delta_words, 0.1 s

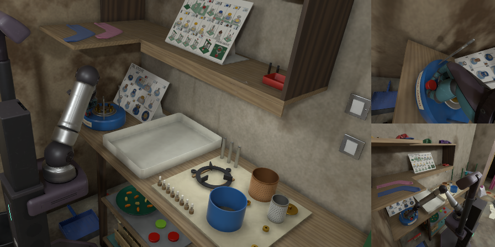R -496 921 1787, 0 100 0, -24 0 97, 12, tips 15 28 124, 16 66 126, 7 43 72, -10 40 64, -21 39 58. Base. Camera 1008, 4 46 88, 100 -9 0

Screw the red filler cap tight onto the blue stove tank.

R near 1 cw 5 close 12t503527490i504471488m500500497r500500497l501500498 B500500500
